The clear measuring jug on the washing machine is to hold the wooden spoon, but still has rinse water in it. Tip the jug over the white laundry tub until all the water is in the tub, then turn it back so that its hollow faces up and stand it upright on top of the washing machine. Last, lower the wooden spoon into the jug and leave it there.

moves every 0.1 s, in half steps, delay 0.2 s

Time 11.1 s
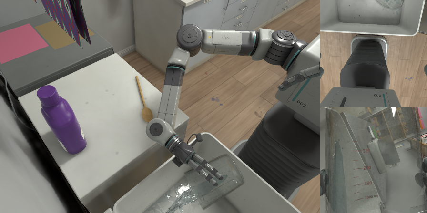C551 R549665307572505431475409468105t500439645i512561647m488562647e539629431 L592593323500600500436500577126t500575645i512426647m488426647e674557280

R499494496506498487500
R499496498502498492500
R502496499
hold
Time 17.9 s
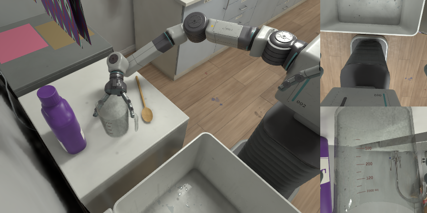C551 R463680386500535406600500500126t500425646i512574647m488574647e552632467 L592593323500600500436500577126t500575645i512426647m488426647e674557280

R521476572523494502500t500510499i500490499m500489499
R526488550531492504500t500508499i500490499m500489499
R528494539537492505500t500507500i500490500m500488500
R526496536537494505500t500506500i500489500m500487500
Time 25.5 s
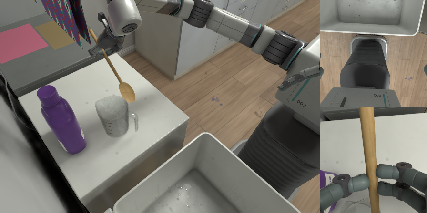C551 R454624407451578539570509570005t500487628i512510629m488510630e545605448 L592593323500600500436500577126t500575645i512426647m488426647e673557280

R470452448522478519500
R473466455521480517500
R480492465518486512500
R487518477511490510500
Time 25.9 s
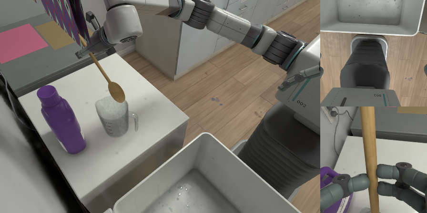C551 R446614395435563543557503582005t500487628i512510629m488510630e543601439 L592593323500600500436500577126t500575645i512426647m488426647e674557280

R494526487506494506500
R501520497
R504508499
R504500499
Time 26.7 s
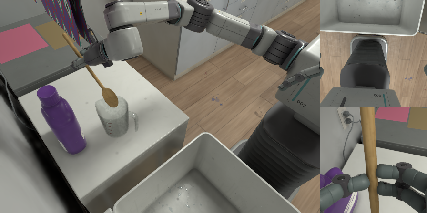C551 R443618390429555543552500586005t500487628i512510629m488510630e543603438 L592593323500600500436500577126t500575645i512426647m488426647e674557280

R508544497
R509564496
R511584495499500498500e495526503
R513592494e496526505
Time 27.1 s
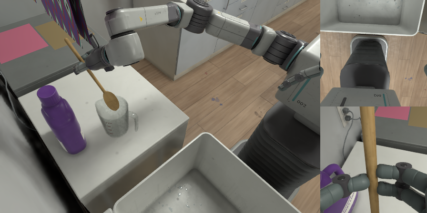C551 R443624390429555543552500586005t500487628i512510629m488510630e542605439 L592593323500600500436500577126t500575645i512426647m488426647e673557280

R513592494e496526501
R511578495
R509560496
R511550498
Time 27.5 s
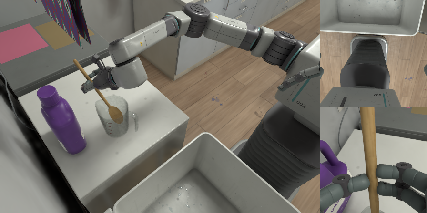C551 R445646389429556543552500586005t500487628i512510629m488510630e542612441 L592592323500600500436500577126t500575645i512426647m488426647e674557280

R508532497
R506518498499498498500
R504506499
hold
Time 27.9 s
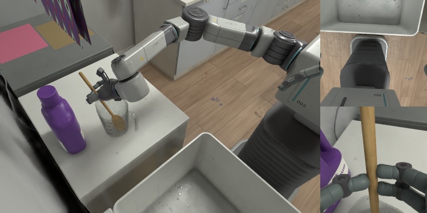C551 R446656388429556543552500586005t500487628i512510629m488510630e541615441 L592593323500600500436500577126t500575645i512426647m488426647e674557280

hold
hold
Rt500509495i500492496m500492495
Rt500501500i500499500m500499500
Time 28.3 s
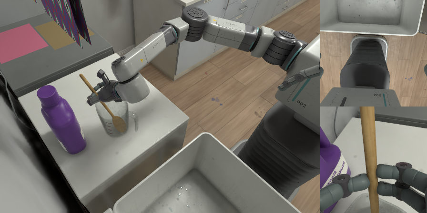C551 R446658388429557542551500586005t500487628i512510629m488510630e541615442 L592593323500600500436500577126t500575645i512426647m488426647e674557280

Rt500499500i500501500m500501500
Rt500499499i500501500m500501500
Rt500499499i500502499m500502499
Rt500498499i500502499m500502499
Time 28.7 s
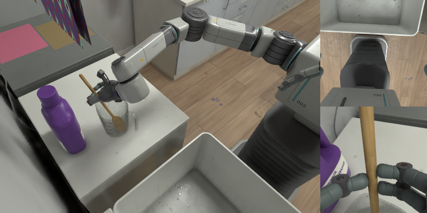C551 R446658388429557542551500586009t500485629i512511630m488511631e541615442 L592593323500600500436500577126t500575645i512426647m488426647e673557280

Rt500492501i500510500m500510500
Rt500486501i500515501m500514501
Rm500513501
Rt500493500
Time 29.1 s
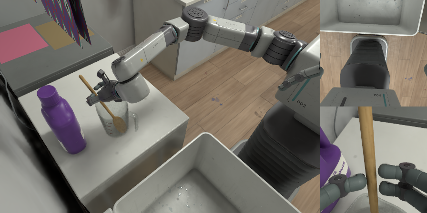C551 R446658388429557542551500586020t500480629i512517630m488517630e541615442 L592593323500600500436500577126t500575645i512426647m488426647e673557280

Rt500498500i500504500
hold
Ri500501500
hold
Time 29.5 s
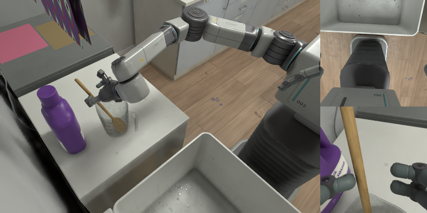C551 R446658388429557542551500586040t500471629i512527631m488527631e541615442 L592593323500600500436500577126t500575645i512426647m488426647e673557280

hold
hold
hold
hold
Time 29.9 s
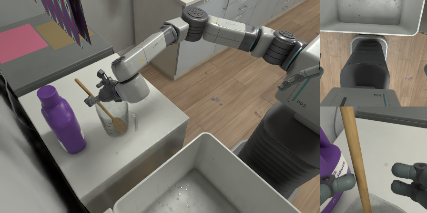C551 R446658388429557542551500586040t500471629i512528631m488528631e541615442 L592593323500600500436500577126t500575645i512426647m488426647e673557280

hold
hold
R508492497t500495501i500505501m500506501
R514486493t500492507i500511509m500511509
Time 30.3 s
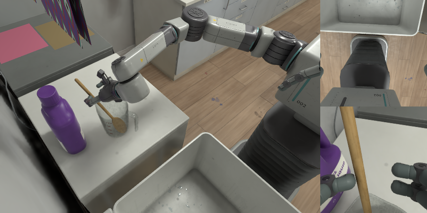C551 R446658388429557542551500586040t500471629i512528631m488528631e541615442 L592593323500600500436500577126t500575645i512426647m488426647e673557280

R526476485t500487514i500512514m500512514
R540466476t500485514i500516513m500516513
R549460473t500484508i500517507m500517507
R554456469t500483503i500517503m500518503
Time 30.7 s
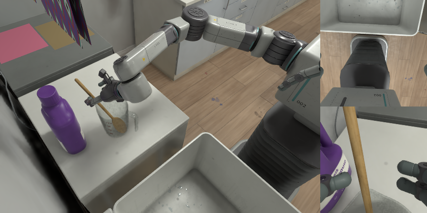C551 R450654386429557542551500586063t500460640i512540642m488540642e541614442 L592593323500600500436500577126t500575645i512426647m488426647e673557280

R551458472t500480501i500518501m500518501
R542466477t500483500i500515501m500516500
R531474482t500487500i500515499m500514499
R521482489i500509499
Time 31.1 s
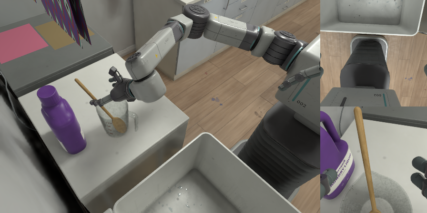C551 R461646380429557542551500586109t500437646i512562647m488563647e542611441 L592593323500600500436500577126t500575645i512426647m488426647e673557280

R513486494t500495500i500505500
R506492498501502502500
hold
R503496501500500500500
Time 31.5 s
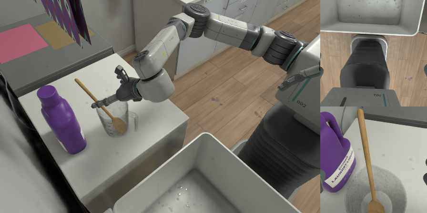C551 R464643377429557542551500586126t500426646i512575646m488574646e542610440 L592593323500600500436500577126t500575645i512426647m488426647e673557280

hold
R504496499
hold
hold
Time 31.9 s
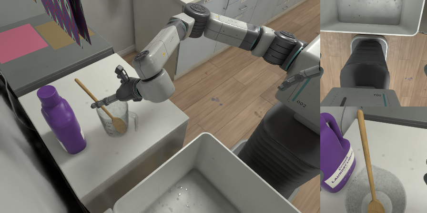C551 R464643377429557542551500586126t500425646i512574647m488574646e542610441 L592593323500600500436500577126t500575645i512426647m488426647e673557280

R503496501
hold
hold
hold
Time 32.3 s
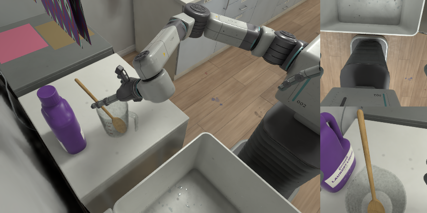C551 R464643377429557542551500586126t500425646i512574647m488574646e542610441 L592593323500600500436500577126t500575645i512426647m488426647e673557280

hold
hold
hold
hold
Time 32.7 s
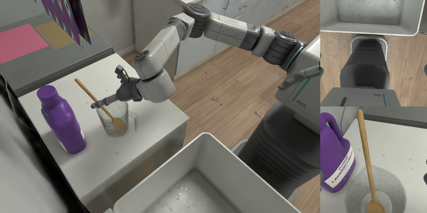C551 R464643377429557542551500586126t500425646i512574647m488574646e542610441 L592593323500600500436500577126t500575645i512426647m488426647e673557280

hold
hold
hold
hold
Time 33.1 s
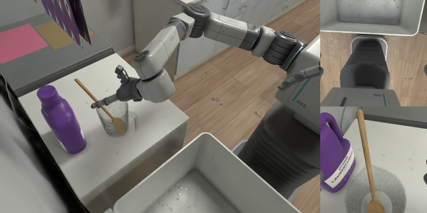C551 R464643377429557542551500586126t500425646i512574647m488574646e542610441 L592593323500600500436500577126t500575645i512426647m488426647e673557280

done
